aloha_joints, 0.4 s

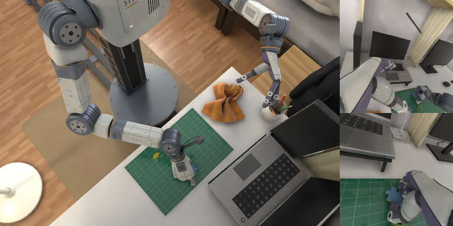R joints 19 24 -40 89 0 -64 78, 572 -165 18, 11 24 -96, 87 -49 -2, 22, tips 16 21 107, 16 74 107, 6 44 67, -10 41 60, -21 40 54. L joints 16 34 -10 118 66 -60 47, 525 125 317, 0 -84 -54, -100 1 -3, 96, tips 15 12 123, 21 -106 124, 4 -106 125, -13 -107 122, -28 -104 102. Torso joints 728. Base. Camera 581 -300 1092, -23 21 -95, 66 75 1
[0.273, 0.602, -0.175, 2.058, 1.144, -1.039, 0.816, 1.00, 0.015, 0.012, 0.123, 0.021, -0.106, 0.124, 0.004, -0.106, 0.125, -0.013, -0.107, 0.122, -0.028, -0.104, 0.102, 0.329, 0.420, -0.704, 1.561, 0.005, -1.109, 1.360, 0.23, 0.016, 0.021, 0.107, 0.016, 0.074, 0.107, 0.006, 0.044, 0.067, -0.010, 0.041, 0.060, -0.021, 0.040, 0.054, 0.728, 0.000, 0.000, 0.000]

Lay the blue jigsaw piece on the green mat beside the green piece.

[0.273, 0.602, -0.175, 2.058, 1.144, -1.039, 0.815, 1.00, 0.015, 0.012, 0.123, 0.021, -0.106, 0.124, 0.004, -0.106, 0.125, -0.013, -0.107, 0.122, -0.028, -0.104, 0.102, 0.323, 0.400, -0.708, 1.509, -0.018, -1.066, 1.370, 0.08, 0.017, 0.025, 0.106, 0.016, 0.070, 0.107, 0.006, 0.044, 0.067, -0.010, 0.041, 0.059, -0.021, 0.040, 0.054, 0.728, 0.000, 0.000, 0.000]
